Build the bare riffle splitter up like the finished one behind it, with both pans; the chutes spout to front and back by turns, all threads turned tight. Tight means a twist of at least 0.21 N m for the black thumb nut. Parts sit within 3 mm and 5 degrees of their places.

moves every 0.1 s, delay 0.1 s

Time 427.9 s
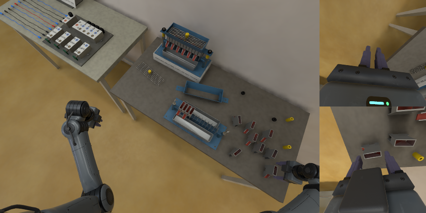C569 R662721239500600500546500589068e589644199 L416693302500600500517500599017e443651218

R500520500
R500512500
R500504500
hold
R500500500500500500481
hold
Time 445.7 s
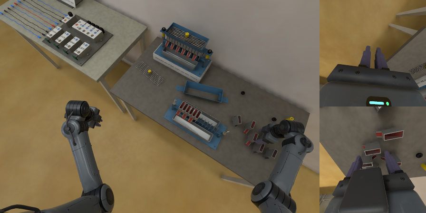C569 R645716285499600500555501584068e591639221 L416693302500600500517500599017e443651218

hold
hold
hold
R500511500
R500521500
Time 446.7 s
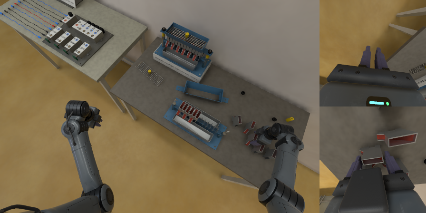C569 R646728285500600500555500584068e595636223 L416693302500600500517500599017e443651218

R500500499500500500481
R500500500
hold
hold
hold
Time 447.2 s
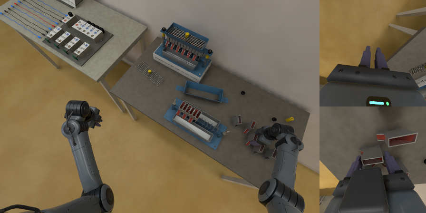C569 R646728285500600500555500584061e595636223 L416693302500600500517500599017e443651218

hold
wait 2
R500499500
R499489500
R497476502
R487468506
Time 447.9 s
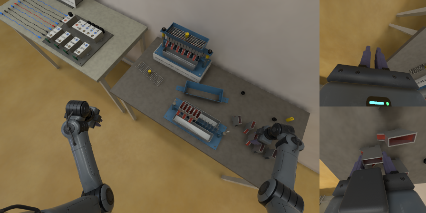C569 R645724285500600500555500584054e593638221 L416693302500600500517500599017e443651218

R476466512
R467466516
R463466518
R461467519
R460467519
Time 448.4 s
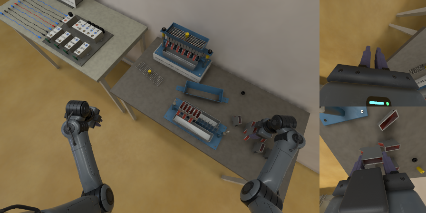C569 R630705293500600500555500584054e578644223 L416693302500600500517500599017e443651218

R460466518
R460466518
R460466517
R460468516
R462478515500501500500
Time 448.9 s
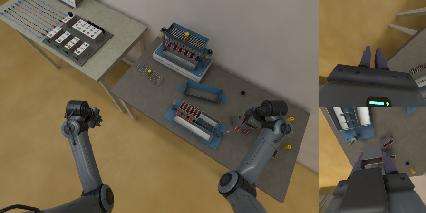C569 R610689301500600500555500584054e564644229 L416693302500600500517500599017e443651218

R462490514
R458504512
R453514512
R450519510
R450519509
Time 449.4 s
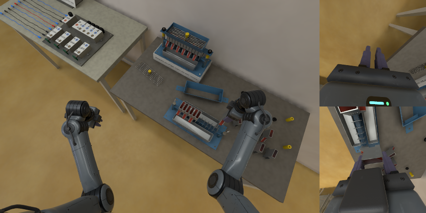C569 R584687309501600500556500583054e554645228 L415693302500600500517500599017e443651218

R452518507
R456517505
R470518503
R485518501
R496511500
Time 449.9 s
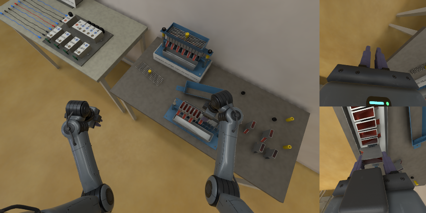C569 R563697312501600500555500583054e554646225 L415693302500600500517500599017e443651218

hold
hold
hold
R500501501
R500502501
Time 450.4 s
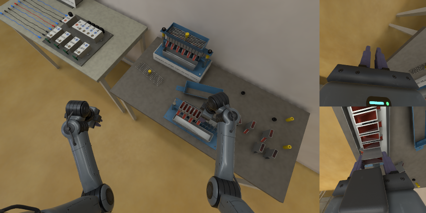C569 R562699312500600500555500583054e554646225 L416693302500600500517500599017e443651218

R500504501
R500507500
R500511500
R500515500
R500516500
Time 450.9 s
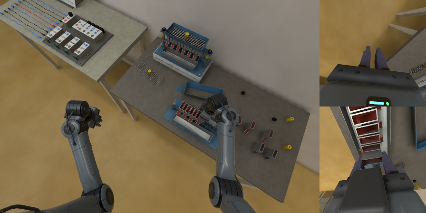C569 R562704313500600500555500583054e557646225 L416693302500600500517500599017e443651218

R500516500
R500513500
R501509500
R500504500
hold
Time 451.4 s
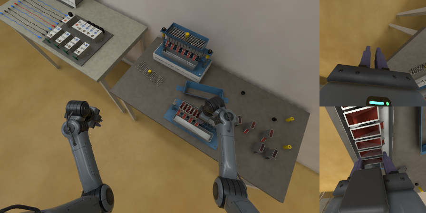C569 R562710313500600500555500583054e559646225 L416693302500600500517500599017e443651218

hold
R500500500500500500510
hold
hold
hold
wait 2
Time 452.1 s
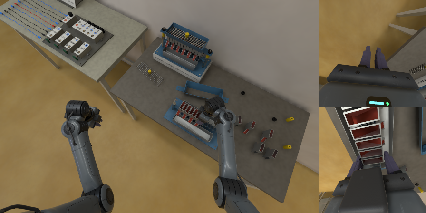C569 R562710313500600500556500583064e559646225 L416693302500600500517500599017e443651218

R500494500
R500483500
R502476499500500500504
R507474496
R518478491
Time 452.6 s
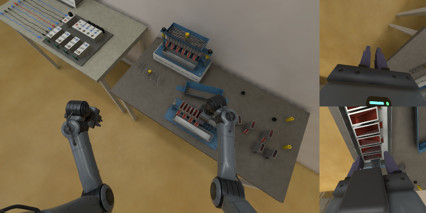C569 R562704313500600501556499583064e557647225 L415693302500600500517500599017e443651218

R531486486
R540493481
R544495479
R546494479
R546495479
